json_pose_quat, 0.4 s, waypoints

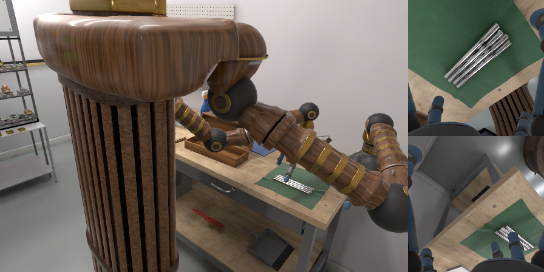R 602 -475 125, 0 0 -100, -7 100 0, 195, tips 0 -110 179, 146 0 157, 0 109 179, -146 0 157. L 655 -215 92, 5 -3 -100, 7 -100 4, 195, tips 0 110 179, 146 0 158, 0 -110 179, -146 0 158. Base. Camera -436 -684 724, 64 66 -40, 73 -69 3
{"right": {"position": [0.602, -0.475, 0.125], "rotation": [0.000, 0.034, -0.999, -0.001], "gripper": 0.195, "thumb": [0.000, -0.110, 0.179], "index": [0.146, 0.000, 0.157], "middle": [0.000, 0.109, 0.179], "ring": [-0.146, 0.000, 0.157]}, "left": {"position": [0.655, -0.215, 0.092], "rotation": [0.018, 0.999, 0.035, 0.023], "gripper": 0.195, "thumb": [0.000, 0.110, 0.179], "index": [0.146, 0.000, 0.158], "middle": [0.000, -0.110, 0.179], "ring": [-0.146, 0.000, 0.158]}, "base": [0.000, 0.000, 0.000]}

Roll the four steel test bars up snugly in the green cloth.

{"right": {"position": [0.602, -0.475, 0.126], "rotation": [0.001, 0.034, -0.999, 0.000], "index": [0.145, 0.000, 0.158], "ring": [-0.145, 0.000, 0.158]}, "left": {"position": [0.640, -0.194, 0.071], "rotation": [-0.001, 0.999, 0.039, 0.000], "ring": [-0.146, 0.000, 0.157]}}
